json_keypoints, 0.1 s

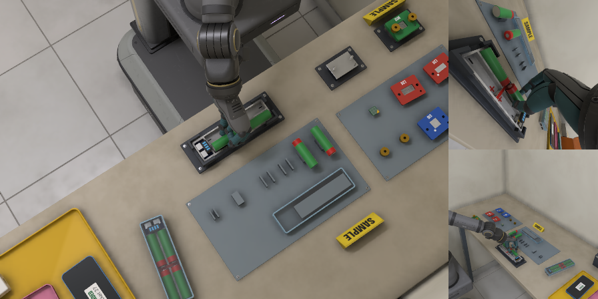R 406 -190 31, 4 -36 -93, 100 0 5, 7, tips 13 25 104, 13 51 105, 6 38 54. Base. Camera 704 -403 1230, -23 16 -96, 56 83 0
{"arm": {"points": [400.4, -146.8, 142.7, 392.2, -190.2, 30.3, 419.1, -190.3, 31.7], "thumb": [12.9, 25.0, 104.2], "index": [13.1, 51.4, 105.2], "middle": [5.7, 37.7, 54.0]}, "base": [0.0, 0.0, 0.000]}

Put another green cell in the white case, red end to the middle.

{"arm": {"points": [400.3, -155.6, 142.7, 395.7, -191.9, 28.0, 415.7, -192.0, 29.0], "thumb": [12.9, 30.7, 103.1], "index": [13.8, 45.7, 103.4], "middle": [5.6, 37.2, 54.6]}}
